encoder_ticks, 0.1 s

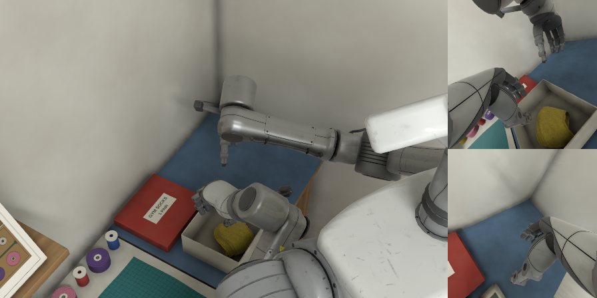R joints 50 8 -47 83 24 -101 92, 667 33 112, -21 25 -94, 82 -48 -31, 84, tips 10 1 134, 25 101 135, 6 101 135, -12 102 131. L joints 9 13 -46 128 -30 -102 59, 485 126 119, 18 4 -98, -93 -32 -19, 39, tips 14 -23 134, 25 -77 135, 7 -78 135, -11 -78 131. Torso joints 769. Base. Camera -204 412 1132, 63 -27 -73, -41 -91 -1
2620,2140,1516,2991,2324,898,3091,84,10,1,134,25,101,135,6,101,135,-12,102,131,2149,2193,1520,3500,1711,882,2714,39,14,-23,134,25,-77,135,7,-78,135,-11,-78,131,769,0,0,2048

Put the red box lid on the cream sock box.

2652,2120,1483,2944,2362,912,3174,84,10,0,134,25,102,135,6,101,135,-11,102,131,2135,2209,1565,3493,1698,895,2750,31,15,-27,134,25,-72,135,7,-74,135,-11,-73,131,769,0,0,2048
